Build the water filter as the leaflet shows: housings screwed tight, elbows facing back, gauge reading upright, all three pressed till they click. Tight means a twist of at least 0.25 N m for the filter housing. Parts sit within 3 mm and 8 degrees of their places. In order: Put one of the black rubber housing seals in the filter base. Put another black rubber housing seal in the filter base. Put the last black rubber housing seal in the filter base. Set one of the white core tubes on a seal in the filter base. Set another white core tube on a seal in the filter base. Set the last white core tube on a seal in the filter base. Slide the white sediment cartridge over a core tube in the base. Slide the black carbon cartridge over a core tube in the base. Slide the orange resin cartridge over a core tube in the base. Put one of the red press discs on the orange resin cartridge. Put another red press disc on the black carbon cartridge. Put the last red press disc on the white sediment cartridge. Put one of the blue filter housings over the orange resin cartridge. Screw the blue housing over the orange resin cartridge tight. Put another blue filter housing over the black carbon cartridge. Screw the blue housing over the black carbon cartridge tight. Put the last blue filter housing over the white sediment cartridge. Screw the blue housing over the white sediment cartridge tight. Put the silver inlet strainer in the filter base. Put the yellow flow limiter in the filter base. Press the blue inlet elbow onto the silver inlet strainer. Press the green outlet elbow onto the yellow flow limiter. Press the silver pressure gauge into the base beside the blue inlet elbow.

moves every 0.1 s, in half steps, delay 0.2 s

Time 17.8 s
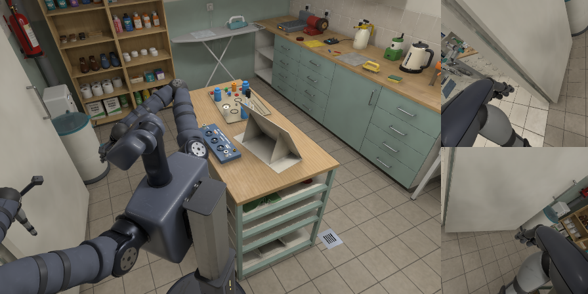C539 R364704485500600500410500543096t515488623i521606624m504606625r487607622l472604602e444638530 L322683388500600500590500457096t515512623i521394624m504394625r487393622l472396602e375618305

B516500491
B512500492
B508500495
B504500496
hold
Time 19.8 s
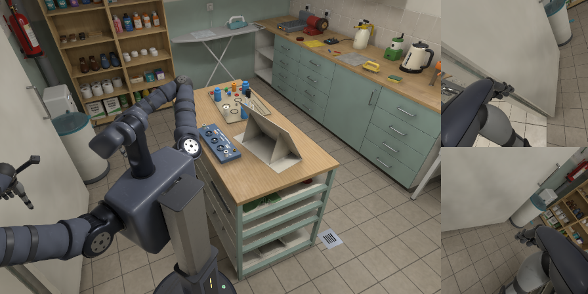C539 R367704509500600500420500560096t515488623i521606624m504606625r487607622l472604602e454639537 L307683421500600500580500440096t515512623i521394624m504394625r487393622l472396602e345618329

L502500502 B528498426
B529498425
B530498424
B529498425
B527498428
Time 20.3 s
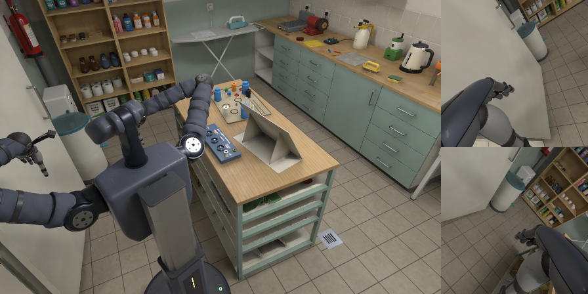C539 R387704535500600500439500579096t515488623i521606624m504606625r487607622l472604602e479639538 L306683467500600500561500421096t515512623i521394624m504394625r487393622l472396602e316618369

B525498434
B522499441
B519499451
B515499459
L498500496 B511499470
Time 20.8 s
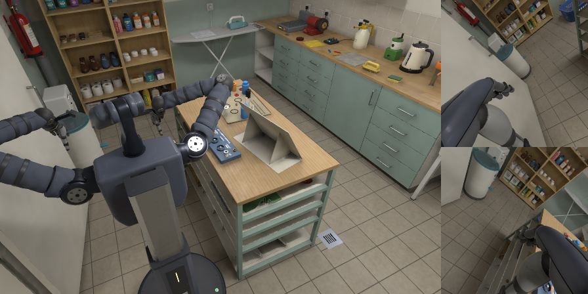C539 R409705553500600500460500591096t515488623i521606624m504606625r487607622l472604602e499639533 L314683506500600500540500409096t515512623i521394624m504394625r487393622l472396602e301618407

R498498496 B506499483
L500498494
R498498496 B504499498
B509499499
B515500500
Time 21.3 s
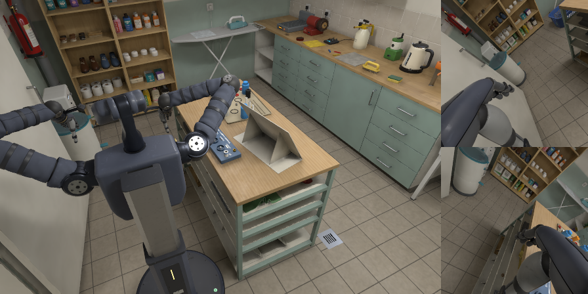C539 R415704556500600500465500594096t515488623i521606624m504606625r487607622l472604602e503639532 L318683514500600500535500406096t515512623i521394624m504394625r487393622l472396602e299618417

B521500502
B527500502
B532500503
L498500500 B537500504
B541500503
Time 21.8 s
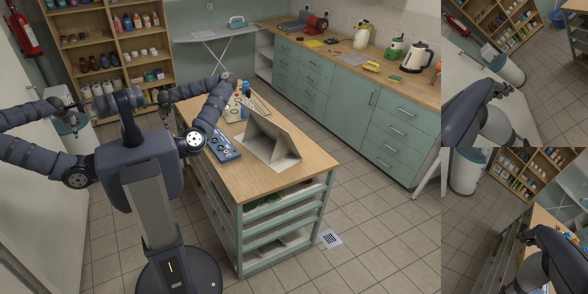C539 R411704568500600500466500594096t515488623i521606624m504606625r487607622l472604602e499639543 L314683527500600500534500406096t515512623i521394624m504394625r487393622l472396602e294618429

B546500503
B551500503
B555500503
B559500503
B562501503
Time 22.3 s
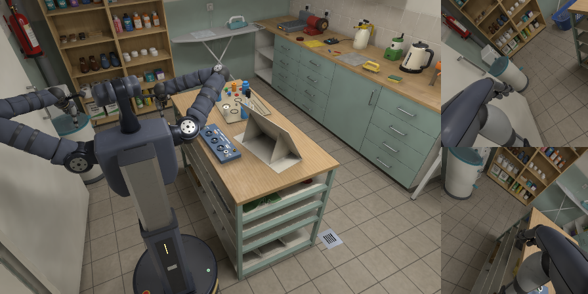C539 R402704592500600500465500594096t515488623i521606624m504606625r487607622l472604602e490639567 L305683550500600500535500406096t515512623i521394624m504394625r487393622l472396602e285618453

B565501503
B568501501
B570500500
B571500500
B573500500
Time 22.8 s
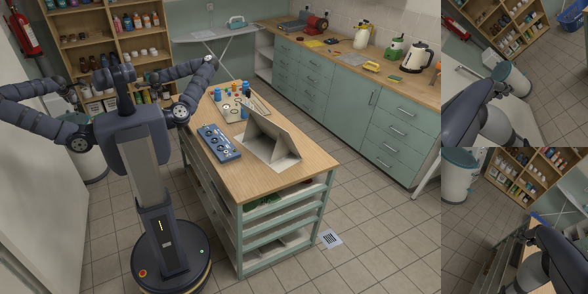C539 R389704625500600500465500594096t515488623i521606624m504606625r487607622l472604602e477639601 L292683583500600500535500406096t515512623i521394624m504394625r487393622l472396602e273618486

B574501501
B575500500
B575500499
B574500499
B573500501
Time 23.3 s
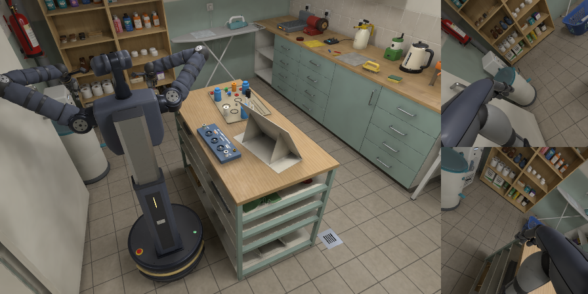C539 R375704663500600500465500594096t515488623i521606624m504606625r487607622l472604602e463639639 L278683621500600500535500406096t515512623i521394624m504394625r487393622l472396602e259618523

B572500500
B570500500
B568500500
B566500500
B563500500
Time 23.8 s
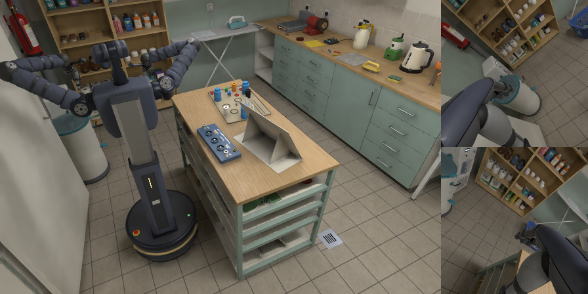C539 R361704699500600500465500594096t515488623i521606624m504606625r487607622l472604602e450639675 L264683657500600500535500406096t515512623i521394624m504394625r487393622l472396602e245618559

B559500500
B555500500
B552500500
B548500500
B543500500
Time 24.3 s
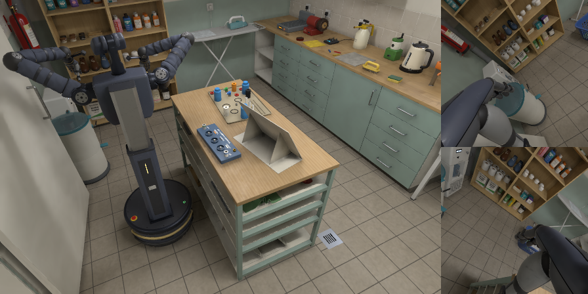C539 R350704729500600500465500594096t515488623i521606624m504606625r487607622l472604602e439639705 L253683687500600500535500406096t515512623i521394624m504394625r487393622l472396602e234618589

B538500500
B533500500
B527500500
B522500500
B517500500
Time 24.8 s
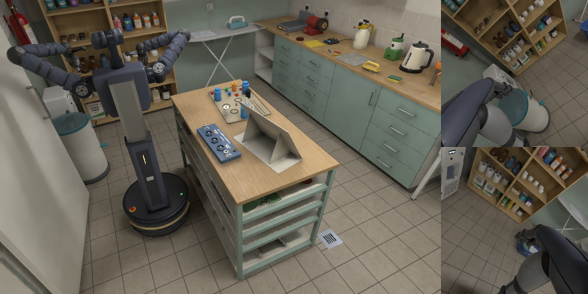C539 R343705747500600500465500594096t515488623i521606624m504606625r487607622l472604602e432639723 L246683706500600500535500406096t515512623i521394624m504394625r487393622l472396602e227618607

B511500500
hold
B501500498
B500500493
B500500488
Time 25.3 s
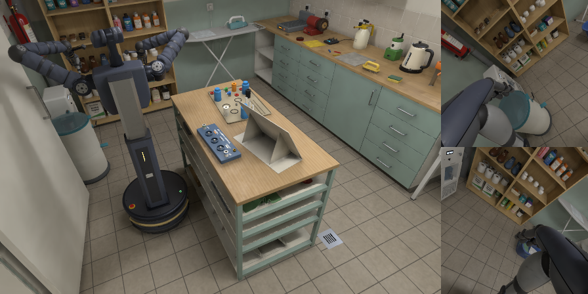C539 R341704752500600500465500594096t515488623i521606624m504606625r487607622l472604602e430639728 L244683710500600500535500406096t515512623i521394624m504394625r487393622l472396602e226618612

B500500482
B500500478
B500500473
B500500468
B500500463
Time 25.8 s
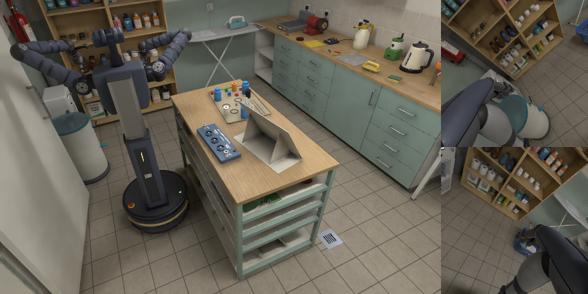C539 R350704752500600500471500596096t515488623i521606624m504606625r487607622l472604602e436639722 L250683717500600500529500404096t515512623i521394624m504394625r487393622l472396602e225618620

R502500500 L502500502 B500500459
B500500454
B500500450
B500500446
B500500442
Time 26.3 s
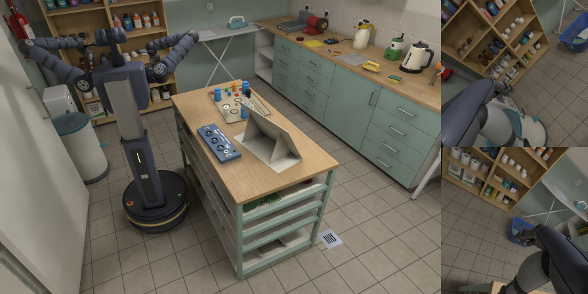C539 R370704750500600500487500599096t515488623i521606624m504606625r487607622l472604602e450639706 L266683731500600500513500401096t515512623i521394624m504394625r487393622l472396602e225618640

B499500438
R502500500 B499500434
R502500498 B500500431
B500500428
L502500500 B500500425
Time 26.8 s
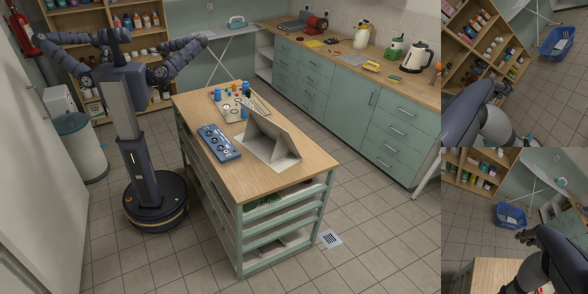C539 R398704740500600500511500599096t515488623i521606624m504606625r487607622l472604602e466639679 L292683746500600500489500401096t515512623i521394624m504394625r487393622l472396602e232618668

B500500422
B500500420
B500500418
B500500417
B500500415
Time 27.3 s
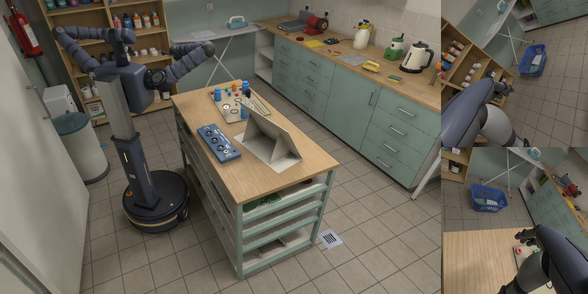C539 R428704720500600500539500592096t515488623i521606624m504606625r487607622l472604602e476639641 L329683757500600500461500408096t515512623i521394624m504394625r487393622l472396602e248618699

B500500414
B500500413
B500500413
B500500413
B499500413
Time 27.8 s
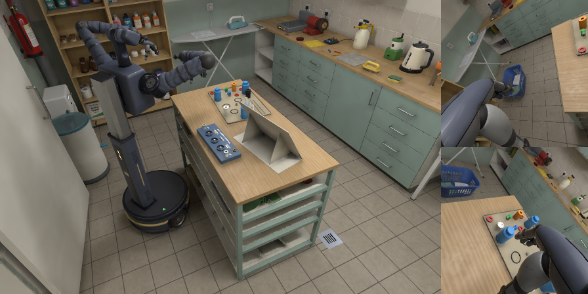C539 R454704688500600500567500575096t515488623i521606624m504606625r487607622l472604602e473639599 L372683755500600500433500425096t515512623i521394624m504394625r487393622l472396602e276618726

B499500413
R500498498 B500500414
B500500416
R500500500 B500500417
B500500419
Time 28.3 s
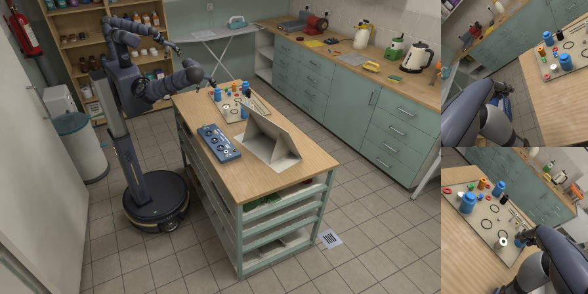C539 R467704650500600500587500550096t515488623i521606624m504606625r487607622l472604602e457639559 L411683740500600500413500450096t515512623i521394624m504394625r487393622l472396602e311618743

B500500421
B500500424
B500500426
B500500429
B500500432
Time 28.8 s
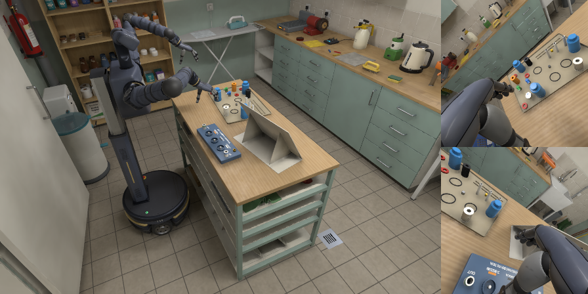C539 R468704614500600500598500522096t515488623i521606624m504606625r487607622l472604602e433639529 L440683716500600500402500478096t515512623i521394624m504394625r487393622l472396602e346618747

B500500436
B500500440
B500500444
R500500502 B500500448
B500500452
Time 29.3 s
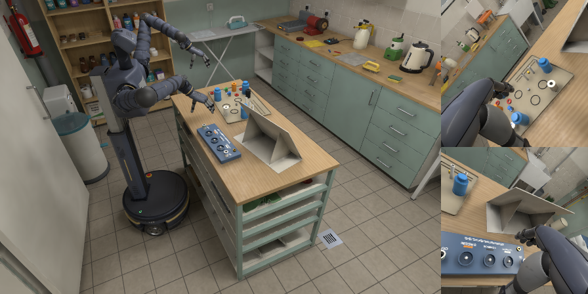C539 R462704585500600500600500499096t515488623i521606624m504606625r487607622l472604602e407639511 L459683691500600500400500501096t515512623i521394624m504394625r487393622l472396602e374618744

B500500457
L500500502 B500500461
B500500466
B500500471
L498500502 B500500476
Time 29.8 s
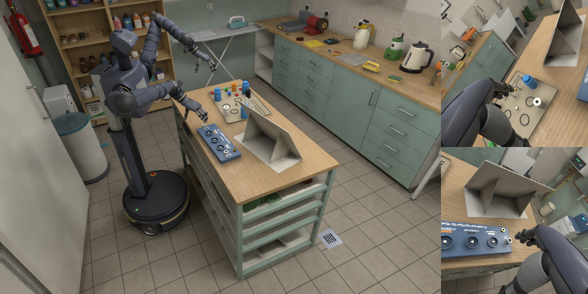C539 R454704567500600500598500483096t515488623i521606624m504606625r487607622l472604602e388639503 L467683672500600500402500517096t515512623i521394624m504394625r487393622l472396602e392618738

R500500502 B500500481
B500500487
R502498502 L500500502 B500500492
hold
R500500502
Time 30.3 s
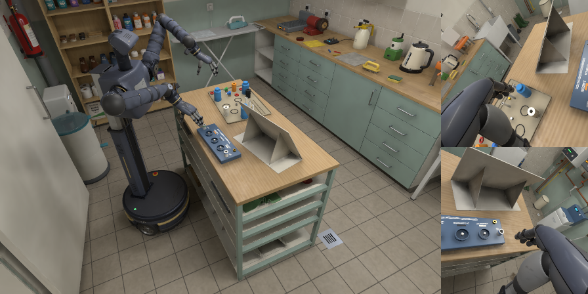C539 R450704560500600500597500476096t515488623i521606624m504606625r487607622l472604602e380639501 L470683664500600500403500524096t515512623i521394624m504394625r487393622l472396602e399618735

hold
hold
hold
B504500496
B514500487
B525500478
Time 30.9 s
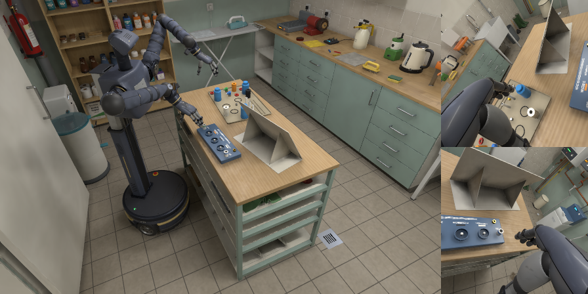C539 R450704560500600500597500476096t515488623i521606624m504606625r487607622l472604602e380639500 L470683664500600500403500524096t515512623i521394624m504394625r487393622l472396602e400618734

B526499476
B517500484
hold
hold
hold
